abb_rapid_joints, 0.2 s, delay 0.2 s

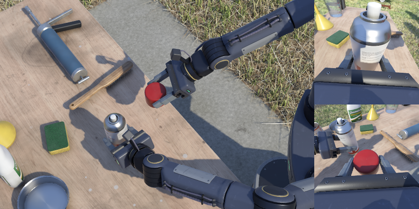R joints -50 33 -29 89 -11 14 8, 617 25 152, 76 31 -57, 38 -92 0, 67. L joints 25 46 36 73 18 25 -73, 714 142 86, 66 -62 -42, -69 -73 0, 65. Torso joints 406. Camera 417 773 1268, 14 -53 -83, -98 -17 -6
T_ROB_R: MoveAbsJ [-49.6,33.1,-29.4,89.4,-10.6,14.2,8.5], vmax, fine, tool0;
T_ROB_R: g_MoveTo 66.6;
T_ROB_L: MoveAbsJ [24.6,45.6,35.7,73.5,17.7,24.8,-73.0], vmax, fine, tool0;
T_ROB_L: g_MoveTo 65.3;
Set_torso [406.3];

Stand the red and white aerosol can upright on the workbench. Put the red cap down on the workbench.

T_ROB_R: MoveAbsJ [-46.4,38.6,-28.9,96.4,-10.0,1.3,8.8], vmax, fine, tool0;
T_ROB_R: g_MoveTo 55.8;
T_ROB_L: MoveAbsJ [25.2,51.4,35.6,67.2,16.4,27.3,-75.6], vmax, fine, tool0;
T_ROB_L: g_MoveTo 49.6;
